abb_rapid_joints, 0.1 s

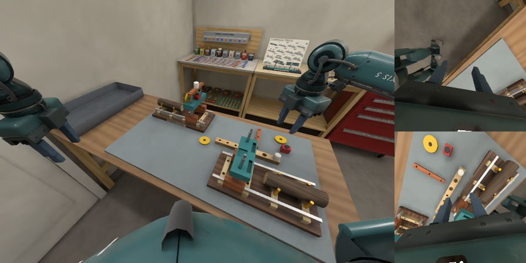R joints 108 68 -97 106 -82 98 -65, 425 -346 226, 0 -1 -100, -97 -23 0, 44. L joints 103 72 -86 117 -79 102 -44, 378 319 240, 0 0 -100, 100 -1 0, 58. Torso joints 438. Base. Camera 112 -8 512, 73 -7 -67, -10 -100 0
T_ROB_R: MoveAbsJ [108.0,68.3,-97.0,105.9,-81.7,97.9,-65.4], vmax, fine, tool0;
T_ROB_R: g_MoveTo 43.8;
T_ROB_L: MoveAbsJ [103.1,71.9,-86.3,116.8,-78.7,102.4,-44.4], vmax, fine, tool0;
T_ROB_L: g_MoveTo 57.9;
Set_torso [437.5];
Set_base [0.0,0.0,0.0];

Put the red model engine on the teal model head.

T_ROB_R: MoveAbsJ [107.3,69.7,-101.2,97.1,-84.0,94.8,-61.3], vmax, fine, tool0;
T_ROB_L: MoveAbsJ [103.1,71.9,-86.3,116.8,-78.6,102.5,-44.4], vmax, fine, tool0;
Set_base [0.0,-0.3,0.0];
